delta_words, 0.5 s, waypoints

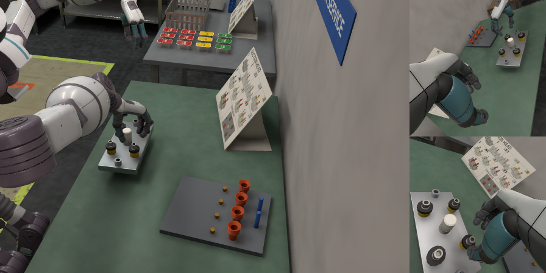R -202 820 1111, 1 100 0, 79 0 61, 49, tips 22 23 153, 34 93 155, 9 93 155. L -256 677 1570, 0 100 0, -62 0 78, 50, tips 21 -23 153, 30 -93 155, 6 -94 154. Base. Camera 981, 4 59 81, 100 -6 0

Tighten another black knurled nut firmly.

R right 5 down 51 tipaway 0t500500500i500501500m500500500 L right 0 close 1t500500500i500500500m500500500 B500500500
